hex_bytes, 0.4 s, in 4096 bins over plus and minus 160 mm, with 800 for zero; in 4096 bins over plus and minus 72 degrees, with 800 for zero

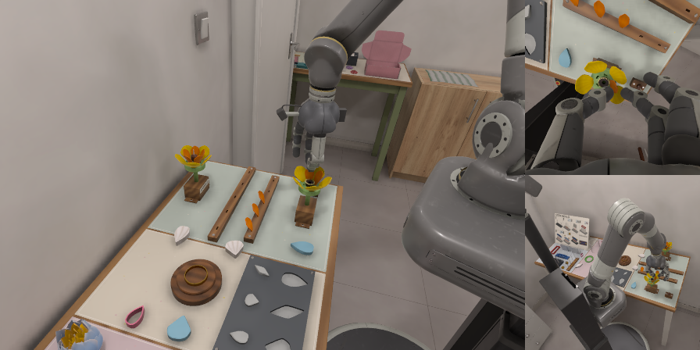R 149 430 694, 0 100 0, -5 0 100, 11, tips 0 -10 175, 30 60 178, 0 25 178, -30 60 178. Camera 602, 3 57 82, 100 -5 0

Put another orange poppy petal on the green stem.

A818847967F9802450EC9800800800800800800800800800800800800
